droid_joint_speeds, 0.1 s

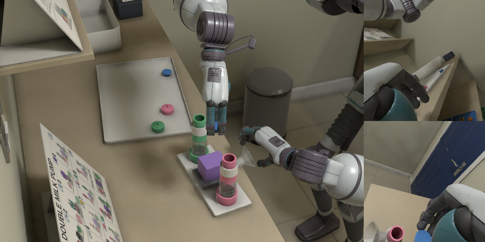R joints 123 28 -88 100 82 -59 24, 732 111 268, 1 1 -100, 62 78 2, 30, tips 22 32 153, 34 82 154, 9 83 154. L joints 34 25 -9 118 89 -73 -52, 554 58 41, 9 -57 -82, -14 80 -58, 62, tips 22 -16 153, 34 -99 155, 9 -99 155. Torso joints 441. Base. Camera 1371 1058 1213, -38 -67 -64, -87 50 -1

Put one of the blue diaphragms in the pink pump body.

[-0.03, -0.18, -0.15, -0.04, -0.08, 0.21, 0.04, 0.87, 0.000, 0.000, 0.000, 0.000, 0.000, 0.000, 0.000, 0.000, 0.000, 0.03, 0.00, -0.01, 0.03, -0.02, 0.00, 0.04, 0.48, 0.000, 0.000, 0.000, 0.000, 0.000, 0.000, 0.000, 0.000, 0.000, -0.011, 0.000, 0.000, 0.00]
